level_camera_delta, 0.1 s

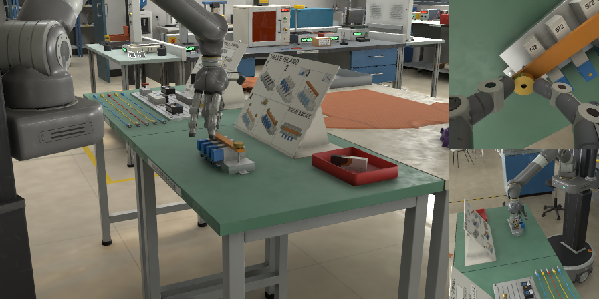R -41 395 1604, 0 100 0, -31 0 -95, 21, tips 0 -23 176, 30 95 176, 0 21 178, -30 94 176. Camera 1289, 0 29 96, 100 1 0

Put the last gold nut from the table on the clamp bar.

R501499500500558500485t500509497i500500500m500486495r500500500
